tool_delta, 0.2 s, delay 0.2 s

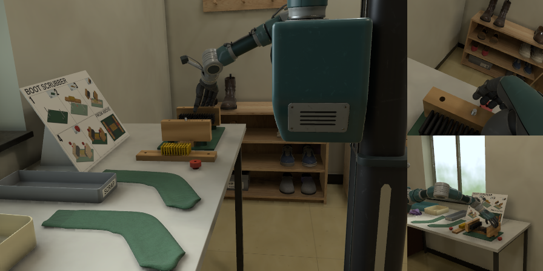R -36 309 1496, -34 94 6, 19 1 98, 76, tips 15 1 124, 21 92 126, 4 92 125, -13 93 121, -28 94 107. Base. Camera 1176, -1 27 96, 100 5 0

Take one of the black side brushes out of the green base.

R490500525500500500488t500507500i500494500m500493500r500493500l500497501 B500500500
